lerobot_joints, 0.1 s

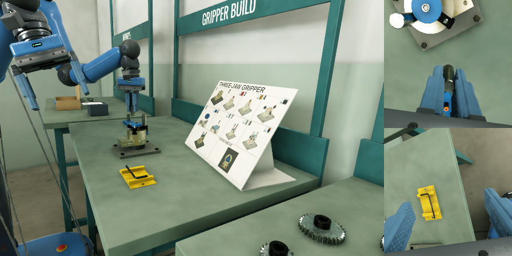R joints 26 -6 140 0 -110 -135, 392 -367 239, 38 -18 -91, -88 -36 -30, 94. L joints -24 14 102 0 -115 103, 473 42 148, 1 0 -100, -98 19 -1, 16. Torso joints 805. Base. Camera 640 -897 305, 8 97 -24, 100 -7 3
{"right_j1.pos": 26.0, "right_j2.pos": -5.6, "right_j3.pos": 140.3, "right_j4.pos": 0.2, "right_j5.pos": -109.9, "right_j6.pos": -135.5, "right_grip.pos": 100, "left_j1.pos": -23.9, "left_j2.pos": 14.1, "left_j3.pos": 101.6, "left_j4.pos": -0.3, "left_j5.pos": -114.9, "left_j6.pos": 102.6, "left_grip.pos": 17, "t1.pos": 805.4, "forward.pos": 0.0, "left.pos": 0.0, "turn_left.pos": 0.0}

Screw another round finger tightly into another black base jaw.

{"right_j1.pos": 26.1, "right_j2.pos": -5.6, "right_j3.pos": 140.3, "right_j4.pos": 0.2, "right_j5.pos": -109.9, "right_j6.pos": -135.5, "right_grip.pos": 100, "left_j1.pos": -29.2, "left_j2.pos": 19.6, "left_j3.pos": 95.4, "left_j4.pos": -0.3, "left_j5.pos": -114.5, "left_j6.pos": 131.6, "left_grip.pos": 0, "t1.pos": 805.4, "forward.pos": -0.1, "left.pos": 0.1, "turn_left.pos": 0.0}
